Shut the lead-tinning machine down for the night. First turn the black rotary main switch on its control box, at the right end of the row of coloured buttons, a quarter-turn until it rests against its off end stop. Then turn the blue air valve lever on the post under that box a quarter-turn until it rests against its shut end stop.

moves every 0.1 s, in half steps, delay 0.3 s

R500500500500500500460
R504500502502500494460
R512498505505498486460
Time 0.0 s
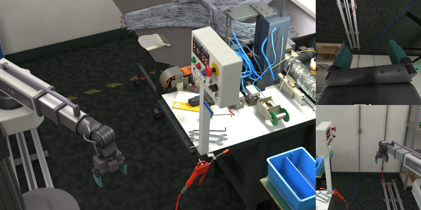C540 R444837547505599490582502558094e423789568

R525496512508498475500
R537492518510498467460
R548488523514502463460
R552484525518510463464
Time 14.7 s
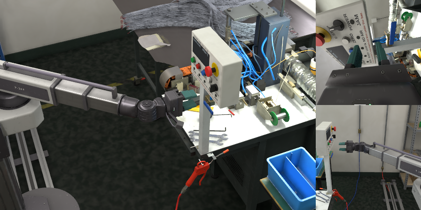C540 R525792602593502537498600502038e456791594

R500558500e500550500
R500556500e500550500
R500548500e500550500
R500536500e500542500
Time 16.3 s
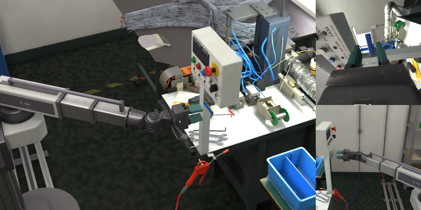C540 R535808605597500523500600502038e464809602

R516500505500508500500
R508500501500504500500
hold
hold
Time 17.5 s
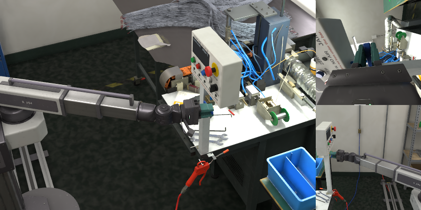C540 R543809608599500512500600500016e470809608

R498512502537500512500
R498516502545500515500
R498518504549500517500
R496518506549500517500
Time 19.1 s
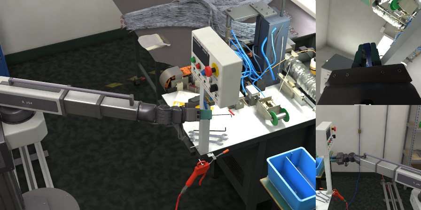C540 R541819613595522523469554578016e470809608

R493504518545500515500
R493502518543500515500
R493500518539500515500
R493498516535500514500
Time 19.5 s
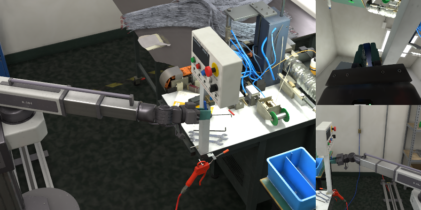C540 R540821616592524529465526590016e470809608

R495498514529500510500
R495498510523500509500
hold
hold
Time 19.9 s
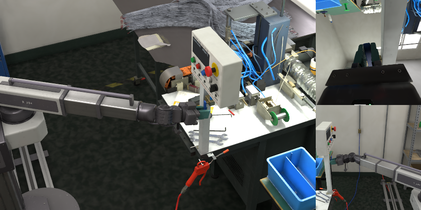C540 R539821619590526535463502593016e470809608

hold
R498498504508498501512
hold
hold
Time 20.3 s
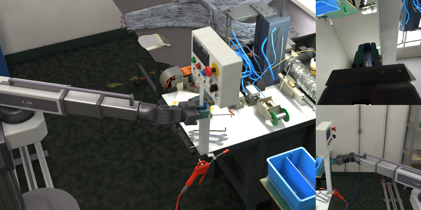C540 R539821619590526535464499593016e470809608

R498498504506500500500
hold
hold
R490502497500500502500
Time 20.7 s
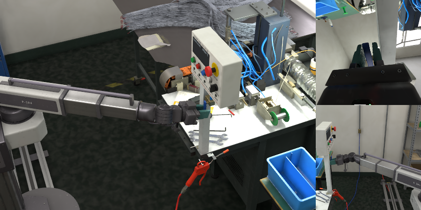C540 R538821620590525537463497593028e471809608

R471508490498500506500
R449522479495500514540
R430540473492500525540
R422554467488500533540
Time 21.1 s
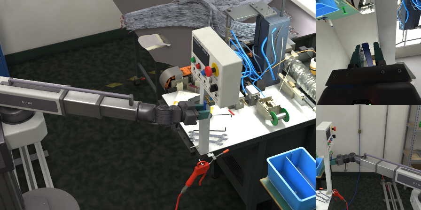C540 R537821620590525537463496593028e470809608

R420562467486500535540
R424562469484500537540
R424560469484500537540
R436550474486500535539
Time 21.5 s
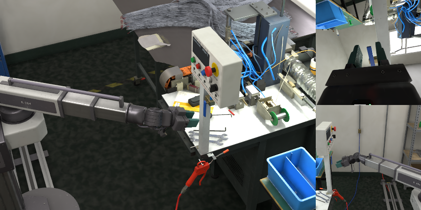C540 R522830614583544534464496593046e458809605

R453542481488500529500
R469530488491500521500
hold
hold
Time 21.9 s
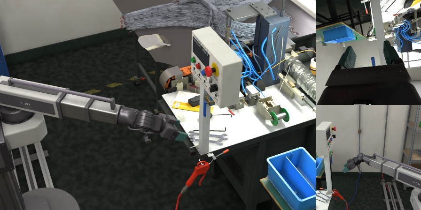C540 R511839609573562530465496594077e452809603

hold
hold
hold
hold
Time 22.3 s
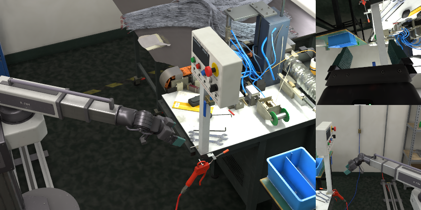C540 R508842608568568528465496594094e451809603

hold
hold
hold
hold
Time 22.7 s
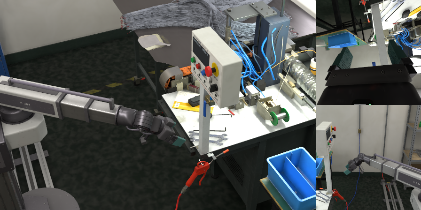C540 R508842608568568528465496594094e451809603

hold
hold
hold
hold
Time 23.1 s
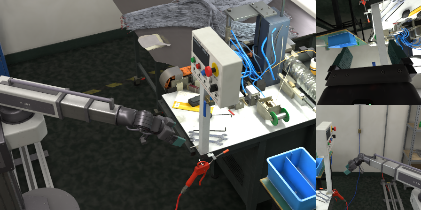C540 R508842608568568528465496594094e451809603

hold
hold
hold
hold
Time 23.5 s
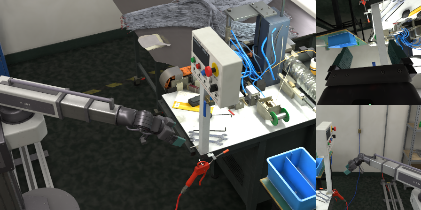C540 R508842608568568528465496594094e451809603

hold
hold
hold
hold
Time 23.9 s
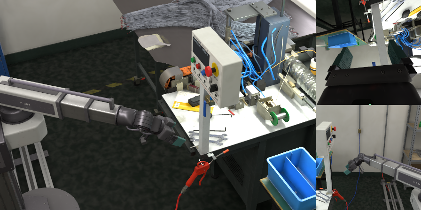C540 R508842608568568528465496594094e451809603

done
